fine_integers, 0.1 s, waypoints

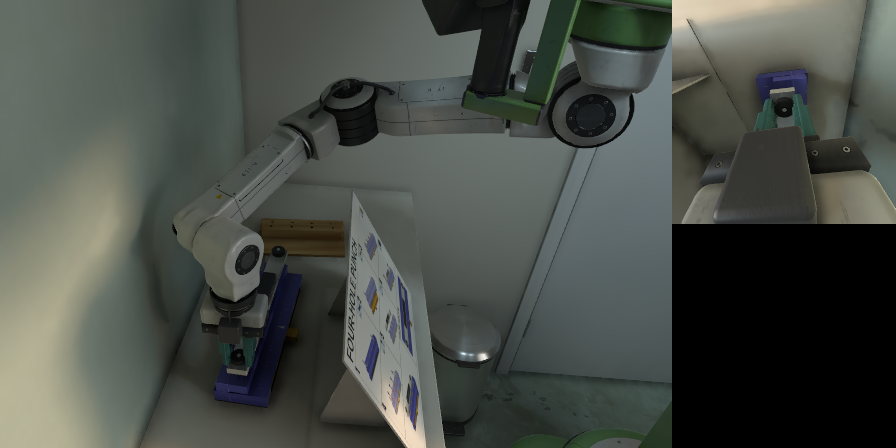R 693 423 108, 0 0 -100, 89 46 0, 26. Base. Camera 303 832 769, 39 -72 -57, -86 -51 5
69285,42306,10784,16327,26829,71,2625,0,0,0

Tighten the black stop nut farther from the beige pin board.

69223,42311,10754,16345,26825,52,3634,-3,6,1
